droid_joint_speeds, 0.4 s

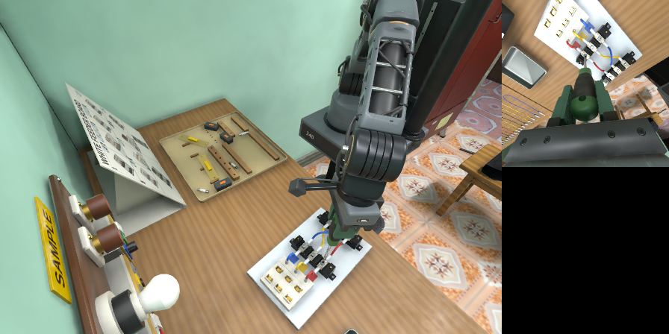R joints -37 32 83 -1 65 71, 474 308 1011, 1 -1 -100, -55 -83 0, 31. Torso joints 498. Base. Camera 796 447 1484, -41 -56 -72, -81 58 0

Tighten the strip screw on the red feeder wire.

[0.01, 0.04, -0.07, 0.01, 0.06, 2.12, 0.77, 0.000, 0.000, 0.000, 0.000]
